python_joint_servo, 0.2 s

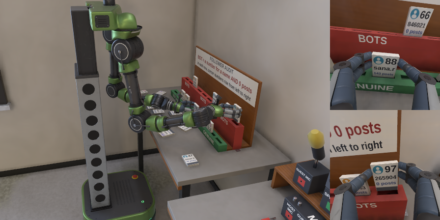R joints 42 3 109 83 -85 26, 592 -411 212, 100 1 -9, 1 -100 0, 53, tips 0 -36 145, 12 35 147, -12 35 147. L joints -50 -10 105 -42 -15 137, 507 -90 92, 99 1 -15, 1 -100 0, 53, tips 0 36 145, 12 -35 147, -12 -35 147. Torso joints 566. Base. Camera -137 -1562 824, 26 86 -43, 96 -29 1
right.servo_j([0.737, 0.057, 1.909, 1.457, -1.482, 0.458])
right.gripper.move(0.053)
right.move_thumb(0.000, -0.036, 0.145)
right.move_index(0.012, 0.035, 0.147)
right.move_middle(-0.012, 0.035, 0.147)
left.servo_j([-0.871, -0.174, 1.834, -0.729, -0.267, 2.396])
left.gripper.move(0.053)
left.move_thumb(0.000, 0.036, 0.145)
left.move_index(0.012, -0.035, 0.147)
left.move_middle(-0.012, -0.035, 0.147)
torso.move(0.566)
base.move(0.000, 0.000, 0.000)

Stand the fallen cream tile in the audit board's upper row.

right.servo_j([0.734, 0.048, 1.902, 1.453, -1.470, 0.445])
right.gripper.move(0.038)
right.move_thumb(0.000, -0.027, 0.144)
right.move_index(0.012, 0.028, 0.146)
right.move_middle(-0.012, 0.028, 0.146)
left.gripper.move(0.038)
left.move_thumb(0.000, 0.026, 0.144)
left.move_index(0.012, -0.028, 0.146)
left.move_middle(-0.012, -0.028, 0.146)
